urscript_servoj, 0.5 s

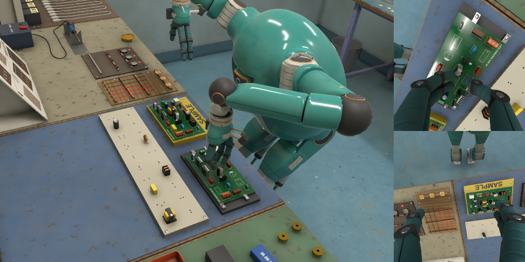R joints 145 64 -70 119 125 -98 1, 362 -86 207, 0 0 -100, 0 100 0, 126, tips 0 -75 146, 12 74 147, -12 74 147. L joints 124 107 -87 127 -74 86 79, 397 341 60, -3 -1 -100, 84 55 -3, 16, tips 0 17 146, 12 -16 147, -12 -16 147. Torso joints 328. Base. Camera 802 1104 834, -32 -72 -61, -93 37 5
servoj([2.5229, 1.1185, -1.2255, 2.0718, 2.1845, -1.7060, 0.0157]) # right
rq_move(0) # right
set_thumb([0.000, -0.075, 0.146]) # right
set_index([0.012, 0.074, 0.147]) # right
set_middle([-0.012, 0.074, 0.147]) # right
servoj([2.1700, 1.8755, -1.5099, 2.2157, -1.2833, 1.5063, 1.3781]) # left
rq_move(222) # left
set_thumb([0.000, 0.017, 0.146]) # left
set_index([0.012, -0.016, 0.147]) # left
set_middle([-0.012, -0.016, 0.147]) # left
set_torso([0.328])
set_base([0.000, 0.000, 0.0000])

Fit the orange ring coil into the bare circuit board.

servoj([2.2817, 1.4600, -1.5623, 1.9881, -1.2573, 1.4944, 1.3368]) # left
set_index([0.012, -0.015, 0.147]) # left
